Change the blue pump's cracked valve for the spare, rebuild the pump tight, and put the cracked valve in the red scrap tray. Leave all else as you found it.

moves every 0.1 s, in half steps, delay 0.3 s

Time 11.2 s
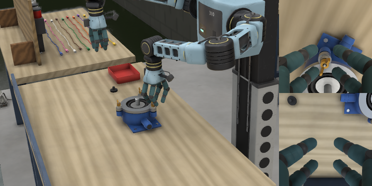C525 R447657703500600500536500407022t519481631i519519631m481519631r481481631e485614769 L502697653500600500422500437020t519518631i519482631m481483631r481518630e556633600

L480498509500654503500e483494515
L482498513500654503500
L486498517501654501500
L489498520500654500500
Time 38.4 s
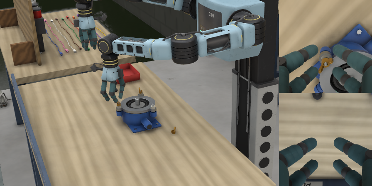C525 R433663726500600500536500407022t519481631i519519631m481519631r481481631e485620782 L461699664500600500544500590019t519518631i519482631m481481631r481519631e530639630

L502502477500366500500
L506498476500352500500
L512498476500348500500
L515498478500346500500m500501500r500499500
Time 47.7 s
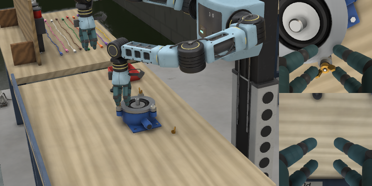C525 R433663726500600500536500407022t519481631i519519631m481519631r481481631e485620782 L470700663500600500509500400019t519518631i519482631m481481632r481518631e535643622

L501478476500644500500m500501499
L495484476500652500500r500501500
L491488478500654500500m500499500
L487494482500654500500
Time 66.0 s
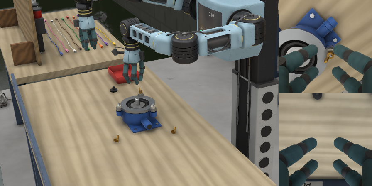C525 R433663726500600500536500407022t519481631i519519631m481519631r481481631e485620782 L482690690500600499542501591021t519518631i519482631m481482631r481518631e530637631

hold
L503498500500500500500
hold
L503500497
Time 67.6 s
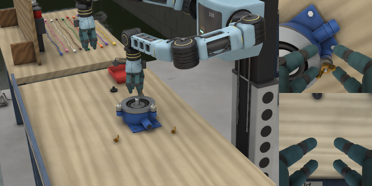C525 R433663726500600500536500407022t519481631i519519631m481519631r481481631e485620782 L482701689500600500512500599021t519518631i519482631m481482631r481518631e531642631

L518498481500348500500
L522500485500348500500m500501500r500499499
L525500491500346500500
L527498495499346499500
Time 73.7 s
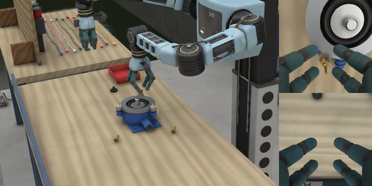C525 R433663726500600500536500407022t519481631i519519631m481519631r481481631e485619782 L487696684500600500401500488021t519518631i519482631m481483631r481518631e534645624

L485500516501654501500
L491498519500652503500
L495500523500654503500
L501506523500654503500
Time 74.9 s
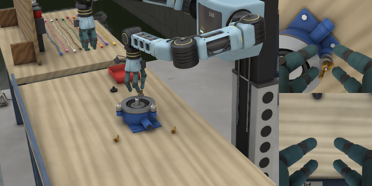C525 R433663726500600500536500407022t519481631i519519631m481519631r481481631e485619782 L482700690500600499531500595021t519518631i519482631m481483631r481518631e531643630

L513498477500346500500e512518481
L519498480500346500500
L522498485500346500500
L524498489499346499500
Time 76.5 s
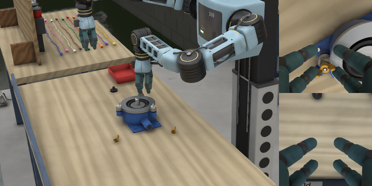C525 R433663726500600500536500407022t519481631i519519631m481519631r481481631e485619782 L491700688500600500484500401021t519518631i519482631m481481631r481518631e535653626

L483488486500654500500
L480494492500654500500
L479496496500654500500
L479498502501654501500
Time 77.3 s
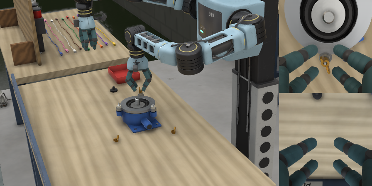C525 R433663726500600500536500407022t519481631i519519631m481519631r481481631e485619782 L486696684501600500402501522021t519518631i519482631m481482631r481518631e534645625

L494500521501654501500
L499506524500654500500
L504514523500646500500
L506522514501604501500
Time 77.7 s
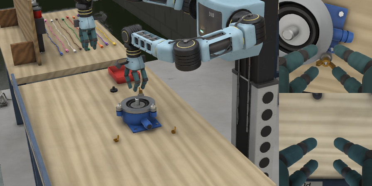C525 R433663726500600500536500407022t519481631i519519631m481519631r481481631e485619782 L483696687500600500456500590021t519518631i519482631m481482631r481518631e532643628

L506522505501548501500
L503516494501470501500
L499508483500406500500
L499502477500366500500
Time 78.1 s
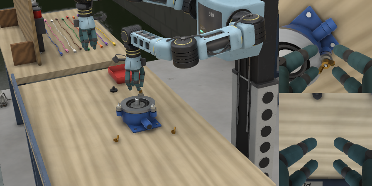C525 R433663726500600500536500407022t519481631i519519631m481519631r481481631e485619782 L482698690501600499536500593021t519518631i519482631m481482631r481518631e530642631

L505498474500350500500
L509498476500348500500e511520483
L515498478500346500500e512520481
L518500481500346500500
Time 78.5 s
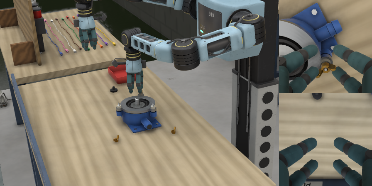C525 R433663726500600500536500407022t519481631i519519631m481519631r481481631e485619782 L482700689500600500501500600021t519518631i519482631m481482631r481518631e531643630

L522500485499346499500
L525498491499346499500
L527498495499346499500
L527498501500346500500
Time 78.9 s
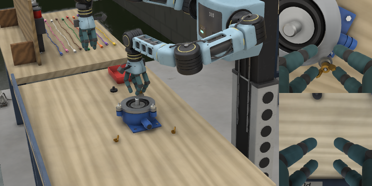C525 R433663726500600500536500407022t519481631i519519631m481519631r481481631e485619782 L484700685500600500416500555021t519518631i519482631m481482631r481518631e534647625

L526500505500346500500
L523500511500346500500
L519500515500346500500
L515498519501346499500
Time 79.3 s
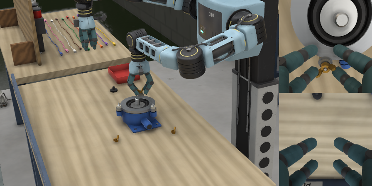C525 R433663726500600500536500407022t519481631i519519631m481519631r481481631e485619782 L488700684500600500402500480021t519518631i519482631m481482631r481518631e535649624

L512498519501354499500
L508498515500396500500
L504500507500444500500m500502500
hold
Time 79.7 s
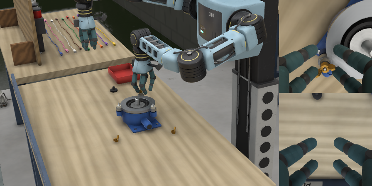C525 R433663726500600500536500407022t519481631i519519631m481519631r481481631e485619782 L491700687500600500465500406021t519518631i519482631m481481631r481518631e536653625

hold
Lm500502499
hold
L501494496500526500500
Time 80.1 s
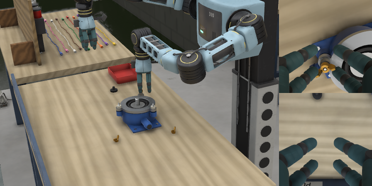C525 R433663726500600500536500407022t519481631i519519631m481519631r481481631e485619782 L491700689500600500499500400021t519518631i519482631m481481632r481518631e535654626

L500486486500574500500
L497480480500618500500
L492478479500644500500m500501500
L488480481500652500500m500499500
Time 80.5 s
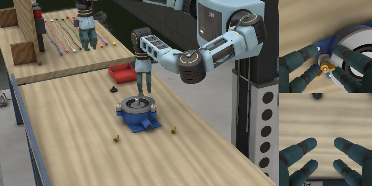C525 R433663726500600500536500407022t519481631i519519631m481519631r481481631e485619782 L491700688500600500492500400021t519518631i519482631m481482631r481518631e535654626

L484486485500654500500
L481492488500654500500
L479496494501654501500
L479498499501652501500
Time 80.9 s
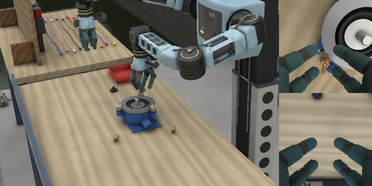C525 R433663726500600500536500407022t519481631i519519631m481519631r481481631e485619782 L489696685500600500422500437021t519518631i519482631m481483631r481518631e535649624

L479498505501652501500
L480498509500654503500
L483498515500654503500
L489498517500654503500
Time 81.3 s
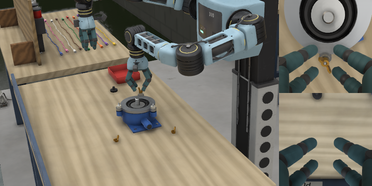C525 R433663726500600500536500407022t519481631i519519631m481519631r481481631e485619782 L486696684501600500402501522021t519518631i519482631m481482631r481518631e534646625

L494498521500654500500
L498504523500654500500
L501510523501654501500
L505518518501626501500
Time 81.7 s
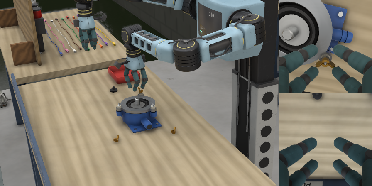C525 R433663726500600500536500407022t519481631i519519631m481519631r481481631e485619782 L483696687500600500456500590021t519518631i519482631m481482631r481518631e532643628

L506522511501578501500
L504520498500508500500
L501512487500436500500
L501504479500382500500
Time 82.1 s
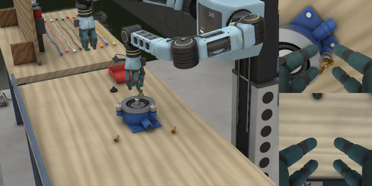C525 R433663726500600500536500407022t519481631i519519631m481519631r481481631e485619782 L482698691500600500540500592021t519518631i519482631m481482631r481518631e530642631

L503500476500356500500e511516483
L508500474500348500500e511520483
L511498477500348500500
L516498480500346500500
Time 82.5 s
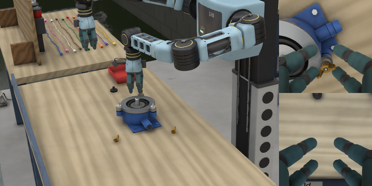C525 R433663726500600500536500407022t519481631i519519631m481519631r481481631e485619782 L482700689500600500501500600021t519518631i519482631m481482631r481518631e531644630

L521498484500346500500m500500501
L524500487499346499500
L524500492499346499500m500501500
L527500498499346499500
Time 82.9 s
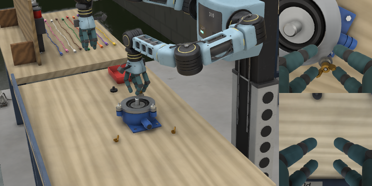C525 R433663726500600500536500407022t519481631i519519631m481519631r481481631e485620782 L484700685500600501416500555021t519518631i519482631m481481631r481518631e534647626

L527498503500346500500
L524498509500346500500
L522498512500346500500
L517498516501346499500
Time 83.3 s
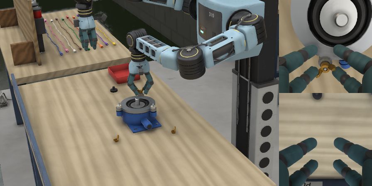C525 R433663726500600500536500407022t519481631i519519631m481519631r481481631e485620782 L488700684500600500402500479021t519518631i519482631m481481631r481518631e535649624

L513500521501346499500
L509494514500400500500
L503488500500494500500m500502499
L497480486500580500500
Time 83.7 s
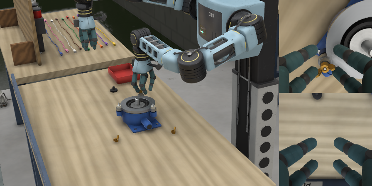C525 R433663726500600500536500407022t519481631i519519631m481519631r481481631e485620782 L491700687500600500465500406021t519518631i519482631m481481631r481518631e536653625

L492478479500628500500m500502499
L490482482500644500500m500501500
L485486486500648500500
L481492494500650500500m500499500
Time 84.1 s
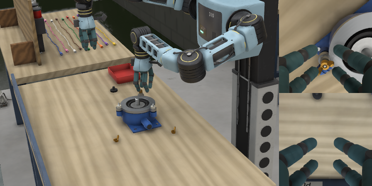C525 R433663726500600500536500407022t519481631i519519631m481519631r481481631e485620781 L491698687500600500458500409021t519518631i519482631m481482631r481518631e535653625

L480496498500650500500
L482498502501650501500m500499500
L483498506501650501500
L488498510501650501500
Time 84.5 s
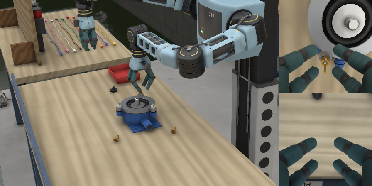C525 R433663726500600500536500407022t519481631i519519631m481519631r481481631e485620782 L487696685501600500401501484021t519518631i519482631m481482631r481518631e534647625

L492498512500650503500
L496498513500650503500
L499498516501648501500
L503500514500648500500
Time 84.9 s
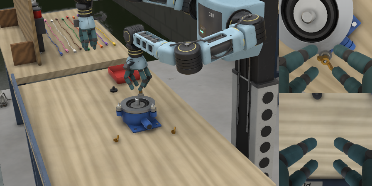C525 R433663726500600500536500407022t519481631i519519631m481519631r481481631e485620782 L485696686501600500418500557021t519518631i519482631m481482631r481518631e533645626

L506500511500648500500
L507498510501650501500
L512498508501650501500
L513502507500650500500
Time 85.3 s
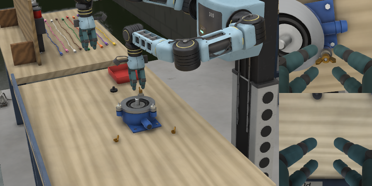C525 R433663726500600500536500407022t519481631i519519631m481519631r481481631e485620782 L484696689501600500501500600021t519518631i519482631m481482631r481518631e531643629

L513512504500650500500
L509518503500624500500
L507522501500576500500
L503518500
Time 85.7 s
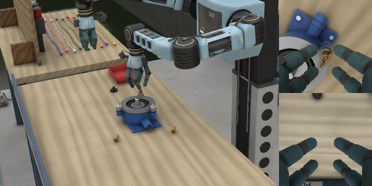C525 R433663726500600500536500407022t519481631i519519631m481519631r481481631e485620782 L486696690500600499578500563021t519518631i519482631m481482631r481518631e531641629

L503512500
L503504500501502501500
hold
hold
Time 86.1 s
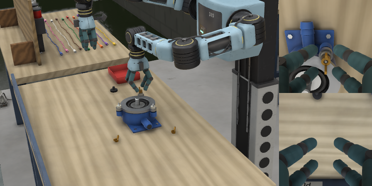C525 R433663726500600500536500407022t519481631i519519631m481519631r481481631e485620782 L486699690500600499594500534021t519518631i519482631m481482631r481518631e531642629

hold
L503500497t500496500i500504500m500504500r500495500
hold
Lt500496500i500504500r500495500
Lt500496500i500504500m500504500r500495500
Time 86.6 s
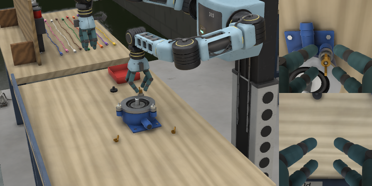C525 R433663726500600500536500407022t519481631i519519631m481519631r481481631e485620782 L486700690500600500594500533021t519518631i519482631m481482631r481518631e531642629

Lt500496500i500504500m500504500r500495500
Lt500496500i500504500r500495500
Lt499496500i500504500m500504500r500495500
Lt499496500i500504500m500504500r500500499
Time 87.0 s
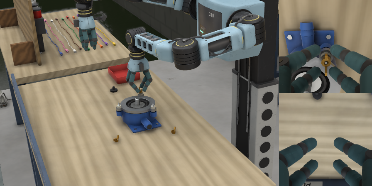C525 R433663726500600500536500407022t519481631i519519631m481519631r481481631e485620782 L486700690500600500594500533011t519513631i519486631m481486631r481512631e532642628

Lt500496500i500504500r500500499
Lt500496500i500504500m500504500
L501498499500474500500i500504500m500504500
L500498497501428499500t500499500i500501500m500501500r500498500e501512501
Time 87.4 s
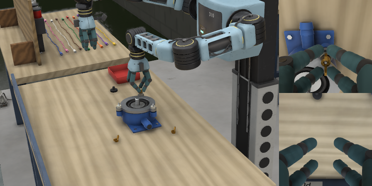C525 R433663726500600500536500407022t519481631i519519631m481519631r481481631e485620782 L486700690500600500594500534000t518508631i519491631m481491631r481510631e532642628

L498498496501384499500t500489494i500518490m500517491r500481491
L498500493501360499500t500478486i500533477m500533477r500467478
L500500492500350500500t500472479i500540464m500541464r500461466
L501498490500348500500i500539465m500540465r500462467
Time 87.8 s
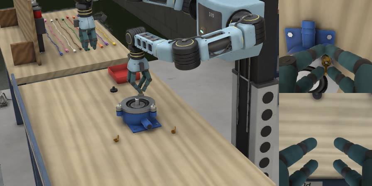C525 R433663726500600500536500407022t519481631i519519631m481519631r481481631e485620782 L486700690500600500589500546000t519506631i519493632m481491632r481510631e532643629

L503498491499348501500t500474481i500539466m500540466
L504498490500350500500
L505498491500350500500
L505498491500350500500
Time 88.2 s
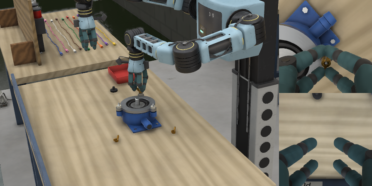C525 R433663726500600500536500407022t519481631i519519631m481519631r481481631e485619782 L485700689500600501525499597000t519503629i519494630m481493630r481506630e532645628

L507498493499350499500e506518497
L508498494499350499500e506522500
L510498495500348500500
L508498497500348500500
